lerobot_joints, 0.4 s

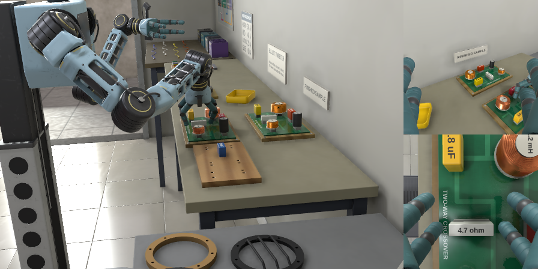R joints 41 18 -51 96 58 -87 55, 448 26 50, -1 43 -90, 100 1 0, 74, tips 19 -45 131, 19 45 131, -19 40 131, -19 -41 131. L joints -6 10 56 139 93 -84 54, 392 328 312, 83 -55 -7, -55 -83 -1, 112, tips 19 66 131, 19 -66 131, -19 -66 131, -19 66 131. Torso joints 740. Base. Camera 335 -1461 483, 8 95 -31, 99 -10 -5
{"right_j1.pos": 40.5, "right_j2.pos": 17.6, "right_j3.pos": -51.1, "right_j4.pos": 96.1, "right_j5.pos": 58.0, "right_j6.pos": -86.8, "right_j7.pos": 55.4, "right_grip.pos": 67, "right_thumb_x.pos": 18.7, "right_thumb_y.pos": -45.2, "right_thumb_z.pos": 131.3, "right_index_x.pos": 18.6, "right_index_y.pos": 45.5, "right_index_z.pos": 131.0, "right_middle_x.pos": -18.6, "right_middle_y.pos": 40.3, "right_middle_z.pos": 131.2, "right_ring_x.pos": -18.6, "right_ring_y.pos": -40.7, "right_ring_z.pos": 131.4, "left_j1.pos": -6.5, "left_j2.pos": 10.2, "left_j3.pos": 55.6, "left_j4.pos": 139.5, "left_j5.pos": 93.3, "left_j6.pos": -83.6, "left_j7.pos": 53.6, "left_grip.pos": 100, "left_thumb_x.pos": 18.6, "left_thumb_y.pos": 66.1, "left_thumb_z.pos": 131.0, "left_index_x.pos": 18.6, "left_index_y.pos": -66.2, "left_index_z.pos": 131.0, "left_middle_x.pos": -18.6, "left_middle_y.pos": -66.2, "left_middle_z.pos": 131.0, "left_ring_x.pos": -18.6, "left_ring_y.pos": 66.2, "left_ring_z.pos": 131.0, "t1.pos": 739.9, "forward.pos": 0.0, "left.pos": 0.0, "turn_left.pos": 0.0}

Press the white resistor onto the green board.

{"right_j1.pos": 41.4, "right_j2.pos": 17.5, "right_j3.pos": -50.5, "right_j4.pos": 97.1, "right_j5.pos": 58.7, "right_j6.pos": -88.3, "right_j7.pos": 56.4, "right_grip.pos": 67, "right_thumb_x.pos": 18.7, "right_thumb_y.pos": -45.4, "right_thumb_z.pos": 131.2, "right_index_x.pos": 18.6, "right_index_y.pos": 45.5, "right_index_z.pos": 130.9, "right_middle_x.pos": -18.6, "right_middle_y.pos": 45.7, "right_middle_z.pos": 131.3, "right_ring_x.pos": -18.6, "right_ring_y.pos": -45.6, "right_ring_z.pos": 131.2, "left_j1.pos": -6.5, "left_j2.pos": 10.2, "left_j3.pos": 55.6, "left_j4.pos": 139.5, "left_j5.pos": 93.3, "left_j6.pos": -83.6, "left_j7.pos": 53.5, "left_grip.pos": 100, "left_thumb_x.pos": 18.6, "left_thumb_y.pos": 66.1, "left_thumb_z.pos": 131.0, "left_index_x.pos": 18.6, "left_index_y.pos": -66.2, "left_index_z.pos": 131.0, "left_middle_x.pos": -18.6, "left_middle_y.pos": -66.2, "left_middle_z.pos": 131.0, "left_ring_x.pos": -18.6, "left_ring_y.pos": 66.2, "left_ring_z.pos": 131.0, "t1.pos": 740.0, "forward.pos": 0.1, "left.pos": -0.1, "turn_left.pos": 0.0}
